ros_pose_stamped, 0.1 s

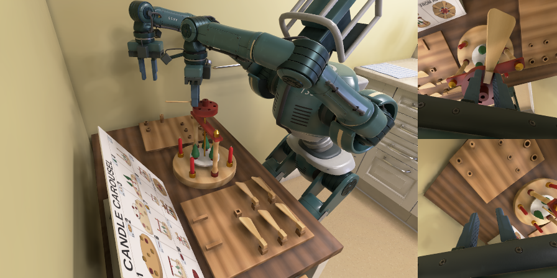R 528 -304 1092, 0 0 -100, -86 51 0, 30. L 436 -91 1070, 0 0 -100, -51 -86 0, 21. Base. Camera 699 553 1388, -37 -75 -55, -90 43 2
right_pose: {position: {x: 0.5284, y: -0.3040, z: 1.0921}, orientation: {x: 0.497, y: -0.868, z: 0.001, w: 0.002}}
right_gripper: {position: 0.0299}
left_pose: {position: {x: 0.4357, y: -0.0905, z: 1.0697}, orientation: {x: -0.965, y: 0.262, z: -0.001, w: 0.000}}
left_gripper: {position: 0.0209}
base: {forward: 0.0000, left: 0.0000, turn_left: 0.000}

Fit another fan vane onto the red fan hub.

right_pose: {position: {x: 0.5283, y: -0.3041, z: 1.0921}, orientation: {x: 0.497, y: -0.868, z: 0.000, w: 0.002}}
left_pose: {position: {x: 0.4348, y: -0.0882, z: 1.0887}, orientation: {x: -0.965, y: 0.264, z: -0.001, w: 0.000}}
base: {forward: -0.0001, left: 0.0002, turn_left: 0.000}
